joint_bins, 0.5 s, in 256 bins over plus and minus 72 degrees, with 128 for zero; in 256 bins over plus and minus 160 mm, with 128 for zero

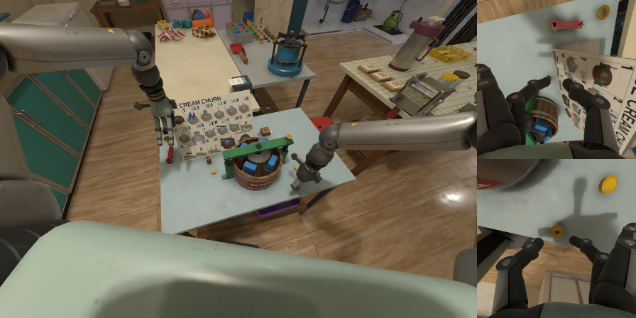R joints 96 35 -131 104 -52 -3 -158, 480 -221 63, 0 0 -100, 69 -72 0, 42, tips 0 -31 145, 23 101 131, 0 29 147, -23 103 129. L joints 116 45 -131 87 -69 20 -41, 579 368 241, -1 -1 -100, 98 18 -1, 20, tips 0 19 145, 23 -101 131, 0 -18 146, -23 -101 131. Torso joints 761. Base. Camera 127 11 735, 55 8 -83, 14 -99 0

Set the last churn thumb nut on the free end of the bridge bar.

127 128 128 127 129 128 127 86 128 128 128 128 128 128 128 128 128 128 128 128 128 128 128 128 128 128 128 39 128 128 128 128 128 128 128 128 128 128 128 128 128 128 128 128
